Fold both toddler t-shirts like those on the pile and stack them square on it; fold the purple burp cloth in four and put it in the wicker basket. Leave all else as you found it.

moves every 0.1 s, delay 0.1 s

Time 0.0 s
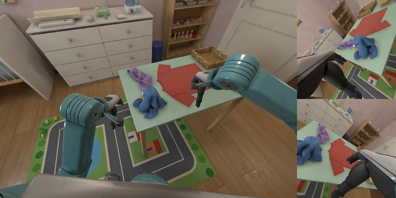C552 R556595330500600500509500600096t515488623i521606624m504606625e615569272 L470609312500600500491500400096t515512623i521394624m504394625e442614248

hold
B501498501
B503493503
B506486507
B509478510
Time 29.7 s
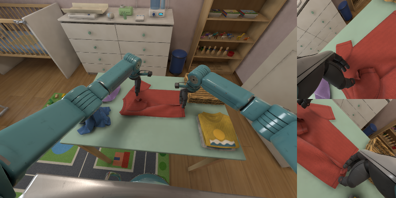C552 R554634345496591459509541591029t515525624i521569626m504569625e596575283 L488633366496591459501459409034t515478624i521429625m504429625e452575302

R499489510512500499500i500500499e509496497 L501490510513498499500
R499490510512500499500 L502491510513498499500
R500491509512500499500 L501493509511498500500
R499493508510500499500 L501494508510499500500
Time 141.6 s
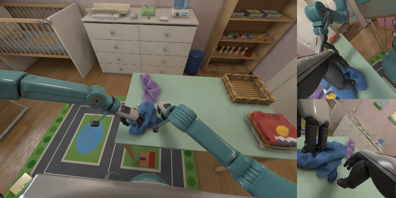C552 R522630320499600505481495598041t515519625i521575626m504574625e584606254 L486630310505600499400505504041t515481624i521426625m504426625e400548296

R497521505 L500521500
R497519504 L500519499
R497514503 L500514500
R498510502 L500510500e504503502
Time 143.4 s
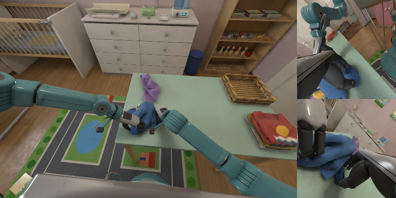C552 R520642323499600505482495598041t515519625i521575626m504574625e582608252 L486642310505600500400505504041t515481624i521426625m504426625e403555297

R500507500 L500507500
R500507500 L500507500
R500506500 L499507500
R500505499 L500505500
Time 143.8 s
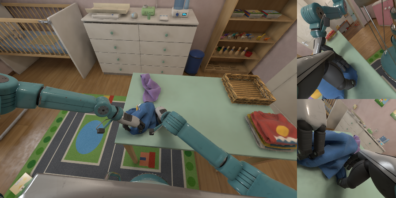C552 R520645323499600505482495598041t515519625i521575626m504574625e581608251 L486645310505600500400505504041t515481624i521426625m504426625e404557297

R500504499 L500503500
hold
Rt501500499 Lt500499500
Ri500499499 Li499500500
Lm499499500
hold
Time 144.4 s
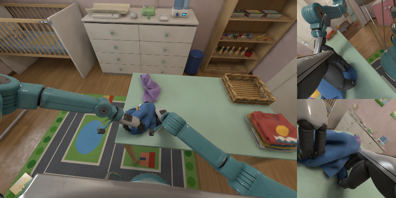C552 R520646323499600505482495598041t515519624i521575625m504574625e581608251 L486646310505600500400505504041t515481624i521425625m504426625e404557297

Ri499500500
Rt501501500
Rt501505500i500498500m500499500 L500503500
Rt501510499i500494500m500497500 Lt500497500i500503500m500503500
Rt502516497i500490498m500495499 Lt500495500i500505500m501505500
R500501501t501517497i500489498m500494499 Li501505500
Rt501513497i500491498m500494499 Lt500495500i501506500m500505500
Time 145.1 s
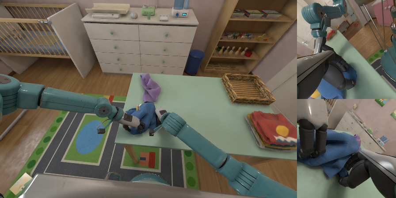C552 R520647323499600505482495598028t516527623i521570625m504572625e581608251 L486646310505600500400505504038t515481624i521427626m504427625e404557297

Rt500508498i500494499m500494499 Lt500495500i500506500m500505500
Rt500506498i500494499m500495499 Lt500495500i500506500m500505500
Rt500505499m500495499 Lt500495500i500506500m500505500
Rt500505499i500495499m500496500 Lt500494500i500506500m500505500
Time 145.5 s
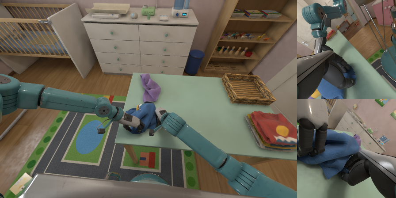C552 R520647323499600505482495598008t516539620i521561623m504565623e581608251 L486646310505600500400505504029t515477625i521433626m504433625e404557297

Ri500495499 Lt500494500i500507500m500505500
Rt501506499i500494499m500497500 Lt500494500i500507500m500505500
Rm500497500 Lt500494500i500508499m500505500
Rt501507498i499493498m500496499 Lt500494500i500509499m500505500
